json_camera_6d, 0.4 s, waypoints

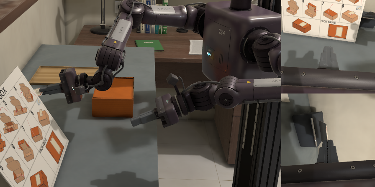R -329 -9 1537, -98 19 10, -21 -90 -37, 0. L -15 81 1305, -93 35 9, -6 -39 92, 0. Base. Camera 739, 2 -92 -39
{"right": {"position": [-0.329, -0.009, 1.537], "rotation": [-0.021, 0.387, -0.922, -0.211, -0.903, -0.374], "gripper": 0.000}, "left": {"position": [-0.015, 0.081, 1.305], "rotation": [-0.356, -0.851, -0.385, -0.061, -0.390, 0.919], "gripper": 0.000}, "base": [0.000, 0.000, 0.000]}

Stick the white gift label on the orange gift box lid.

{"right": {"position": [-0.325, -0.017, 1.535], "rotation": [-0.022, 0.387, -0.922, -0.217, -0.902, -0.373], "gripper": 0.000}, "left": {"position": [-0.016, 0.081, 1.305], "rotation": [-0.357, -0.851, -0.386, -0.062, -0.391, 0.919], "gripper": 0.002}, "base": [0.000, 0.000, 0.000]}
